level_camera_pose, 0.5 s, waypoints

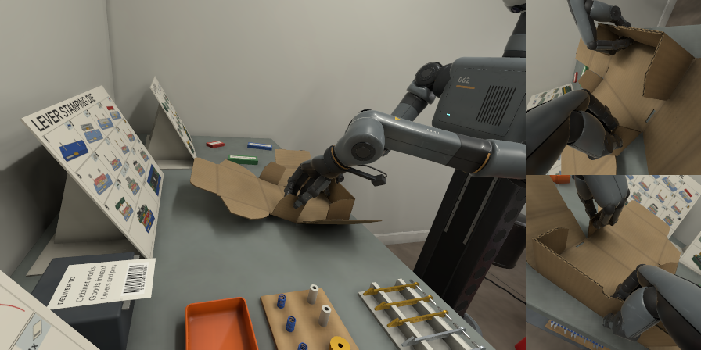R 240 344 753, 11 99 -8, -98 9 -20, 0, tips 16 33 123, 23 46 123, 6 46 121, -12 46 120. L 122 306 596, -49 85 -17, 14 -11 -98, 0, tips 16 -39 123, 24 -53 124, 6 -52 124, -13 -51 122. Base. Camera 369, 4 38 92, 99 -11 0
R560586438511599492402509480000t500500500i500500500m500500500r500500500 L530577399451585483514489402000t500500500i500500500m500500500r500500500 B500500500

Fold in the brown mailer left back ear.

R560590439512599493402511481000t504532486i499487493m500495498r500497499 L538580402426566487515498401000t505469484i499515493m500509496r501508496
